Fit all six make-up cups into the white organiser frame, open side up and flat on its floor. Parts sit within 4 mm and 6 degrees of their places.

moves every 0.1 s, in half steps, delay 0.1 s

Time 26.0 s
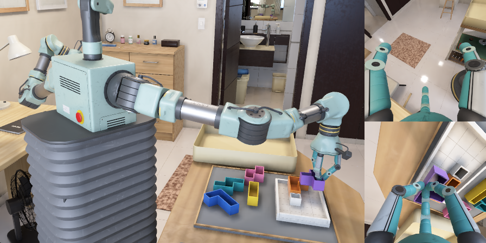C520 R616638508500600500403500523000t500490646i506504646m495504645e550585485 L390594703579556525550465421142t500582647i571459647m429459647e329616647

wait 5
R497496499
hold
hold
hold
R496494498507502500500
R498492497515502497500
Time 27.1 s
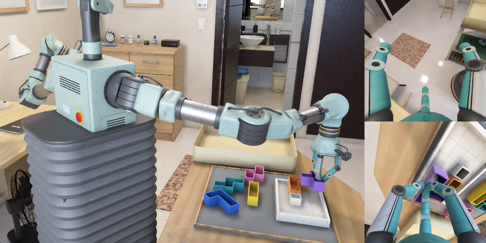C520 R616639508500600500403500524000t500490646i506504646m495504645e550586485 L390594702579556525550465421142t500582647i571459647m429459647e329616647

R498492494521502499500
R499494496522502497500
hold
R499498498
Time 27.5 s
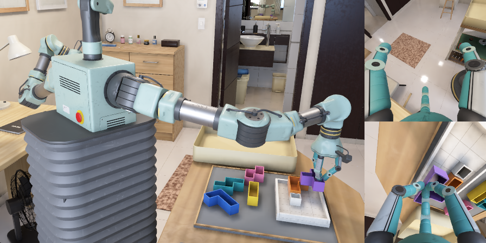C520 R616638508501600510403499525000t500490646i506504646m495504645e548586481 L390594702579556525550465421142t500582647i571459647m429459647e329616647

hold
hold
hold
R497500499502502499500
R500504500502502496500
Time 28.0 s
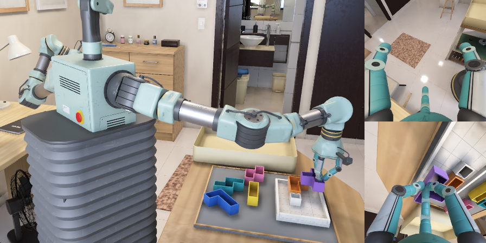C520 R616638508501599512403498525000t500490646i506504646m495504645e548586481 L390594703579556525550465421142t500582647i571459647m429459647e329616647

R500508500
R500510500
R497512499
R497514499
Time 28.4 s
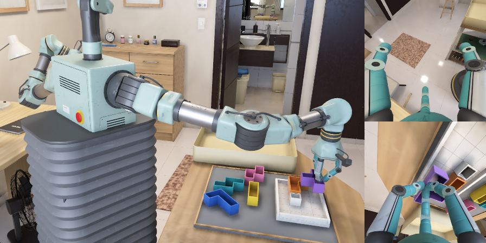C520 R616640508503599513403500526000t500490646i506504646m495504645e548588480 L390594702579556525550465421142t500582647i571459647m429459647e329616647

R497514499
R497512499
R497512499
R496512501
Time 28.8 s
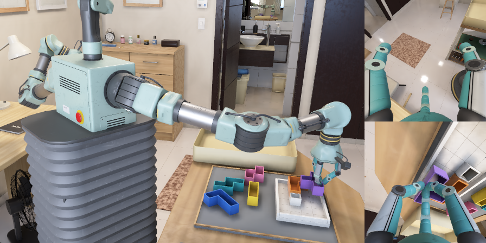C520 R616642508503599513403500526000t500490646i506504646m495504645e547589480 L390594702579556525550465421142t500582647i571459647m429459647e329616647

R496512501
R496512501
R497512499
R497512499
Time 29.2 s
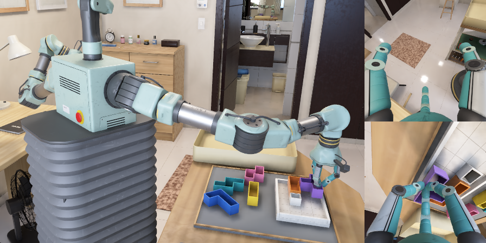C520 R616645509503599513403500526000t500490646i506504646m495504645e547590480 L390594702579556525550465421142t500582647i571459647m429459647e329616647

R499512498
R500512500
R501514502
R499514503
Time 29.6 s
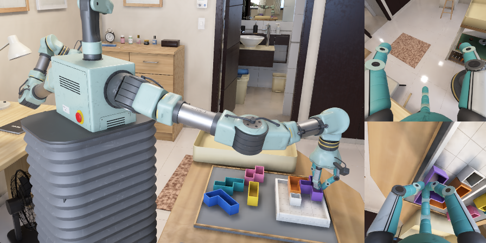C520 R616647508503599513403500526000t500490646i506503646m495504645e547591480 L390594702579556525550465421142t500582647i571459647m429459647e329616647

hold
R498498501
hold
hold
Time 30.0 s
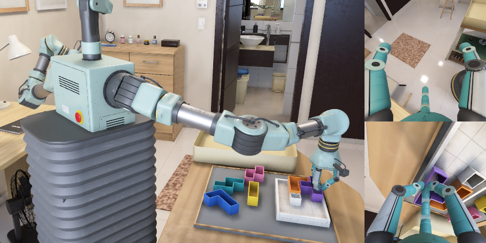C520 R616647508503599513403500526000t500490646i506503646m496504645e547591480 L390594703579556525550465421142t500582647i571459647m429459647e329616647

R498498501
hold
hold
R498488504
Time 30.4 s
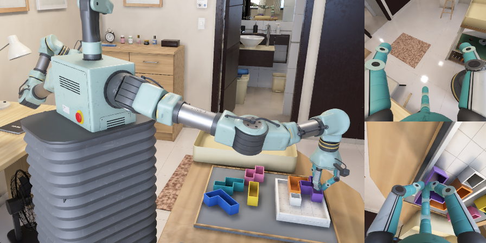C520 R616647508503599513403500526000t500490646i506503646m496504645e547591480 L390594702579556525550465421142t500582647i571459647m429459647e329616647

R498478504
R498466504
R498458501
R499456498
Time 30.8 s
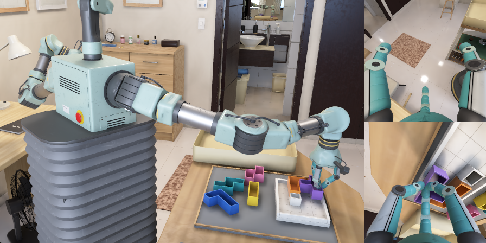C520 R616644509503599513403500526000t500490646i506503646m495504645e547589480 L390594703579556525550465421142t500582647i571459647m429459647e329616647

R499460498
R498472497
hold
hold
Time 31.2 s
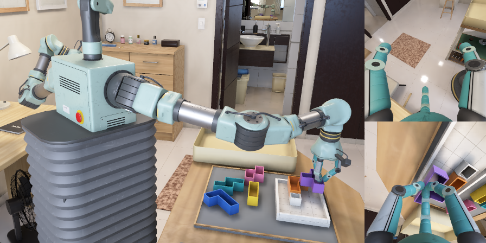C520 R616639509503599513403500526000t500490646i506503646m495504645e548587480 L390594702579556525550465421142t500582647i571459647m429459647e329616647

R497496499
hold
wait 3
R499498498498502501500
R501500497496502501500
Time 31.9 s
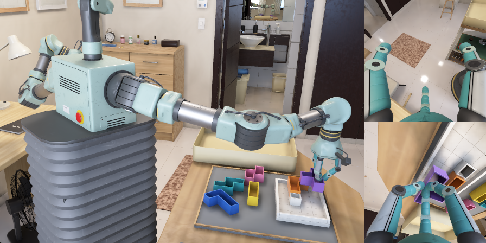C520 R616638509503599513403500526000t500490646i506503646m495504645e548587480 L390594702579556525550465421142t500582647i571459647m429459647e329616647

R501504497
R499508498
R497510499
R497512499
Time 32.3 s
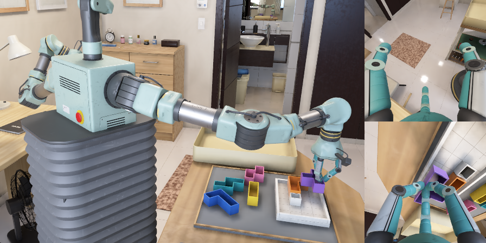C520 R616639508503599511404500527000t500490646i506503646m495504645e548587480 L390594703579556525550465421142t500582647i571459647m429459647e329616647

R497512499
R497514499
R496514498
R494512499
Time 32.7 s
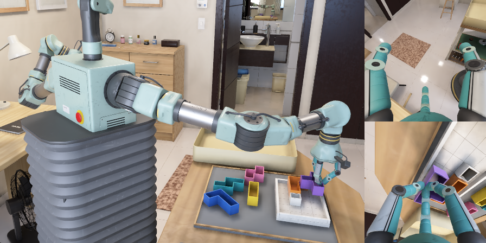C520 R616642508503599511404500527000t500490646i506503646m495504645e548588480 L390594702579556525550465421142t500582647i571459647m429459647e329616647

R494512499
R496512498
R497512499
R497512499
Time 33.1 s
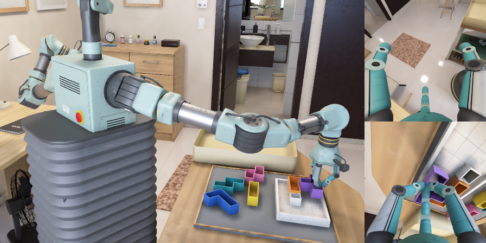C520 R616645508503599511404500527000t500490646i506503646m495504645e547589480 L390594702579556525550465421142t500582647i571459647m429459647e329616647

R498512501
R500514500
R500514500
R500512500
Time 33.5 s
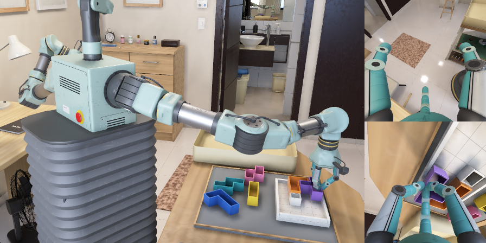C520 R616647509503599511404500527000t500490646i506503646m495504645e547591481 L390594702579556525550465421142t500582647i571459647m429459647e329616647

hold
hold
hold
Rt500509495i490494493m510494493
R499496498t500502499i498499499m502499499
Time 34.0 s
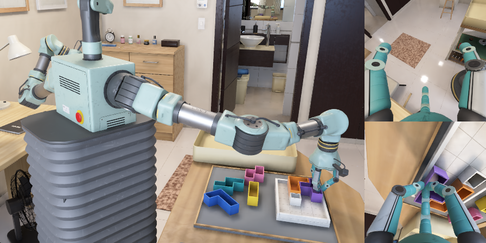C520 R616648509503599511404500527001t500489646i506504646m495504645e547591481 L390594703579556525550465421142t500582647i571459647m429459647e329616647

R499494498t500499500i501501500m499500500
R499492498t500498500i502501500m498501500
R499480498496500501500t500497500i503501500m497501500
R497466499489498502500t500496500i505502500m495502500
R492448505483486504500t500496499i505503500m494502500
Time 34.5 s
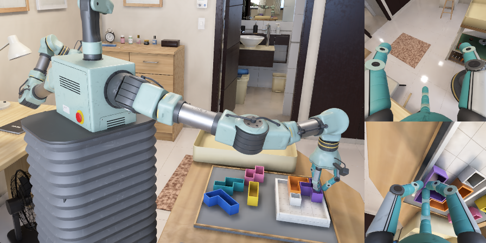C520 R616647509503599510404500527006t500486647i509505646m492506646e547591481 L390594702579556525550465421142t500582647i571459647m429459647e329616647

R484438513481468503500t500498500m495502501
R472450523484438501500
R460470531490410499500
R451490534496388501500
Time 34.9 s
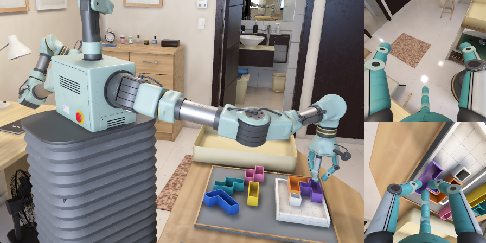C520 R614639511501600501400501507015t500484647i513508646m487508646e549586483 L390594703579556525550465421142t500582647i571459647m429459647e329616647

R446500538498380501500m499500500
R446502538498376501500
R444502539500376500500
R445502541501376502500
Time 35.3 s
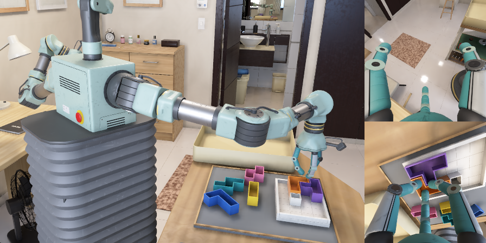C520 R606639517501600499416500445016t500484647i513508646m486508646e547584478 L390594702579556525550465421142t500582647i571459647m429459647e329616647

R444502539501378502500
R447502539501378502500
R446502538501378502500
R446500538500376500500
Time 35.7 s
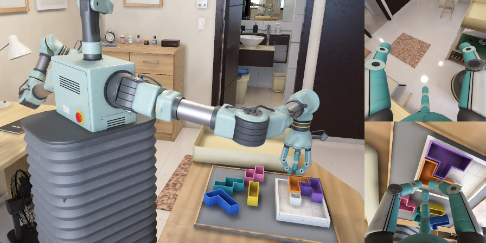C520 R596639524500600500477500403016t500484647i513508646m486508646e546583475 L390594703579556525550465421142t500582647i571459647m429459647e329616647

R447500539500376500500
R447500539500376500500
R447502539499376503500
R447502539499376503500
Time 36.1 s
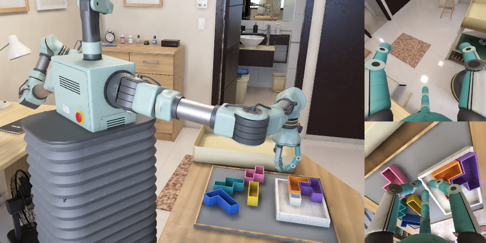C520 R588640531501600500543499410016t500484647i513508646m486508646e546582474 L390594703579556525550465421142t500582647i571459647m429459647e329616647

R447502537498378501500
R449506536500384500500
R454510532501394502500
R463518524501420502500
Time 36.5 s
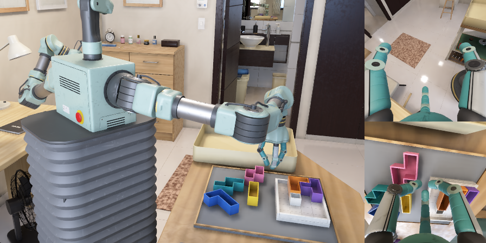C520 R580641537501600499589499454016t500484647i513508646m486508646e546581475 L390594703579556525550465421142t500582647i571459647m429459647e329616647

R477522515501446502500
R487518506
R494510502500488500500
R497502499
